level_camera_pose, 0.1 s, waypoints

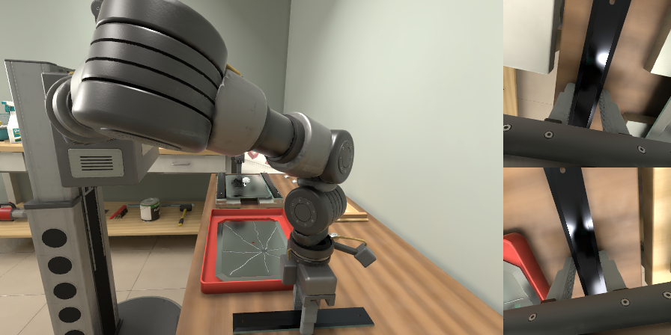R 103 353 332, 0 100 0, 9 0 -100, 35. L -53 354 1190, 0 100 0, 9 0 -100, 35. Base. Camera 366, 1 26 97, 100 -4 0
R526588333500600500509500400035 L487588547500600500509500400035 B500500500

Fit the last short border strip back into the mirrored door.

R526578336500600500509500400000 L487578545500600499509499400000 B499500501
